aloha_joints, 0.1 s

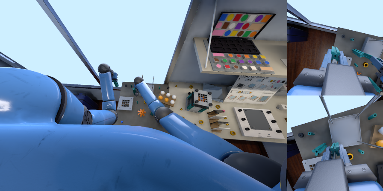R joints -44 35 49 -11 -70 39, 543 175 133, 30 4 -95, 13 -99 0, 29. L joints 26 10 104 3 -98 -11, 507 408 229, 28 7 -96, 23 -97 0, 25. Torso joints 830. Base. Camera 90 17 935, 43 12 -89, 28 -96 0
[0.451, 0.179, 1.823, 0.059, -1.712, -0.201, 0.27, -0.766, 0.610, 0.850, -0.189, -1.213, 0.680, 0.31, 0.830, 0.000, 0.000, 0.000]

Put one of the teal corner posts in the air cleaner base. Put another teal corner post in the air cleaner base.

[0.451, 0.178, 1.825, 0.059, -1.713, -0.200, 0.00, -0.766, 0.609, 0.849, -0.189, -1.211, 0.681, 0.47, 0.830, 0.000, 0.000, 0.000]
